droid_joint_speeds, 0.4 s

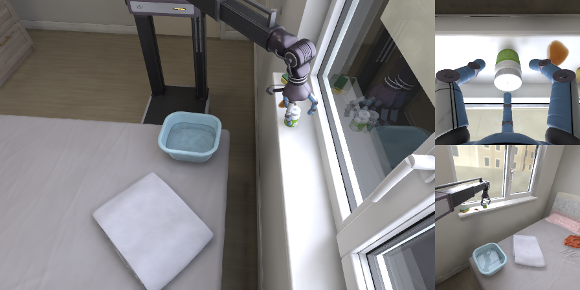R joints -42 229 229 9 -82 -109, 721 646 505, 0 20 -98, -87 49 10, 85, tips 0 -51 147, 43 25 147, -43 25 147. Torso joints 752. Camera 1431 398 1198, -61 -3 -79, -7 100 2

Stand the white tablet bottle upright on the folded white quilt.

[0.00, 0.000, 0.000, 0.01, 0.01, 0.00, 0.40, 0.000, 0.000, 0.000, 0.000, 0.000, 0.000, 0.000, 0.000, 0.000, -0.018]
